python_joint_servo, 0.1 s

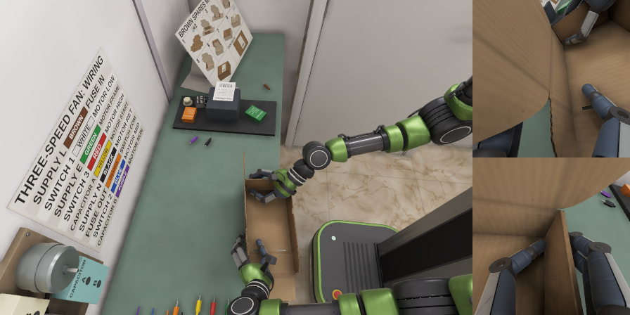R joints -13 -5 84 43 -38 42, 581 -88 880, 85 -5 -53, 13 -95 29, 12, tips 0 -15 142, 12 16 146, -12 11 145. L joints 9 22 51 43 -97 -50, 589 99 910, 36 -87 -34, -78 -8 -63, 45, tips 0 56 145, 12 -9 145, -12 -3 143. Torso joints 756. Base. Camera 559 306 1706, 9 -52 -85, -99 -12 -4
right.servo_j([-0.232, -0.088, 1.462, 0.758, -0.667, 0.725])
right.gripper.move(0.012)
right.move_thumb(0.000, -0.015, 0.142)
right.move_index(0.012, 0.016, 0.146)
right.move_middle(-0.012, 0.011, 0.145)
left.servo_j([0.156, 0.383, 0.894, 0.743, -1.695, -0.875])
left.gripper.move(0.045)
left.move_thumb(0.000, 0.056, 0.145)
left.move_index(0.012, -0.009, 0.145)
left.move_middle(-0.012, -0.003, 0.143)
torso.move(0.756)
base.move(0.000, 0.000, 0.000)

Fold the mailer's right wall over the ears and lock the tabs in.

right.servo_j([-0.215, -0.102, 1.488, 0.821, -0.679, 0.674])
right.gripper.move(0.000)
right.move_thumb(0.000, -0.011, 0.141)
right.move_index(0.012, 0.006, 0.143)
right.move_middle(-0.012, 0.004, 0.143)
left.servo_j([0.151, 0.364, 0.901, 0.723, -1.634, -0.904])
left.gripper.move(0.057)
left.move_thumb(0.000, 0.070, 0.143)
left.move_index(0.012, -0.005, 0.144)
left.move_middle(-0.012, -0.003, 0.144)
torso.move(0.754)
